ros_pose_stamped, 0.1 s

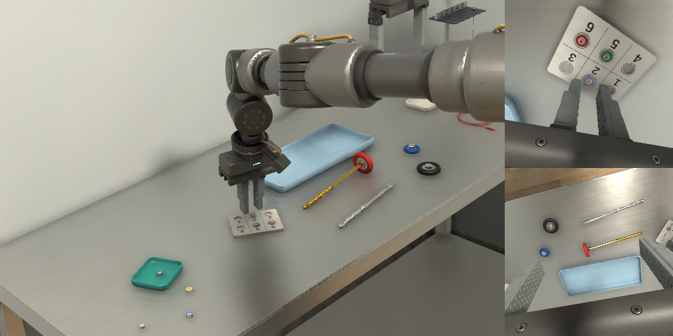R 527 -15 312, 0 0 -100, 0 100 0, 110. L 691 228 33, 11 -3 -99, 26 97 0, 19. Camera -376 1156 829, 67 -59 -45, -69 -72 -7
right_pose: {position: {x: 0.5275, y: -0.0147, z: 0.3124}, orientation: {x: 0.000, y: -1.000, z: 0.000, w: 0.000}}
right_gripper: {position: 0.1100}
left_pose: {position: {x: 0.6913, y: 0.2284, z: 0.0331}, orientation: {x: 0.130, y: 0.990, z: -0.008, w: 0.059}}
left_gripper: {position: 0.0194}

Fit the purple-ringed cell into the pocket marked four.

right_pose: {position: {x: 0.5271, y: -0.0139, z: 0.3127}, orientation: {x: 0.001, y: -1.000, z: 0.000, w: 0.000}}
left_pose: {position: {x: 0.6946, y: 0.2266, z: 0.0319}, orientation: {x: 0.130, y: 0.990, z: -0.008, w: 0.060}}
